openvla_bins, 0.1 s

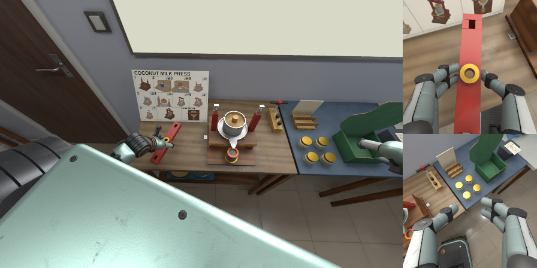R 511 52 456, 37 1 93, 81 50 -32, 41, tips 0 -30 146, 12 28 147, -12 28 146. L -179 38 788, 22 -1 98, 92 34 -20, 34, tips 0 25 145, 12 -26 147, -12 -26 146. Base. Camera 798, 0 -52 -85

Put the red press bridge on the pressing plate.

128 128 128 128 128 128 84 128 128 128 128 128 128 128 128 128 141 127 115 128 135 139 39 128 128 128 128 128 128 128 128 128 128 128 128
